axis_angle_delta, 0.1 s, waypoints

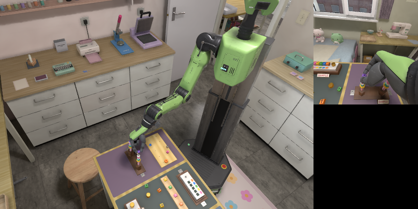R 618 -196 959, 29 37 -88, 78 -62 -1, 4, tips 16 33 125, 16 59 126, 7 44 68, -10 41 60. Base. Camera 1085 235 1925, -58 -42 -70, -62 79 5

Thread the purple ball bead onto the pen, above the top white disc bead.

position: 0.4 0.1 -0.3; rotation: -0.92 -0.35 0.18 0.3; gripper: 0.0; thumb: 0.0 0.6 -0.2; index: 0.0 -0.6 -0.2; middle: 0.0 0.0 0.0; ring: 0.0 -0.1 0.1
base: 0.0 0.0 0.0
